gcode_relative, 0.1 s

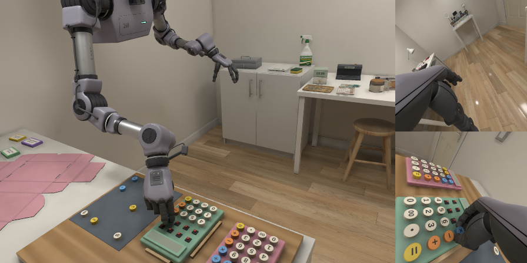R 448 -500 55, 1 -1 -100, 49 -87 1, 12, tips 14 33 124, 22 59 125, 5 60 124, -12 43 57, -28 40 51. L 326 365 202, 0 0 -100, -100 0 0, 96, tips 15 12 123, 26 -105 124, 5 -106 125, -16 -106 122, -40 -102 103. Base. Camera 800 -1012 588, -39 82 -42, 91 40 -8

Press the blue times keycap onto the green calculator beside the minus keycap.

T1 G91 G1 X-1.3 Y1.6 Z-3.9 A0.0 B0.0 C0.0 S0.2
T1 M100 (thumb) -0.1 2.9 -3.0
T1 M100 (index) 0.0 -1.4 -1.2
T1 M100 (middle) 0.0 -1.3 -1.3
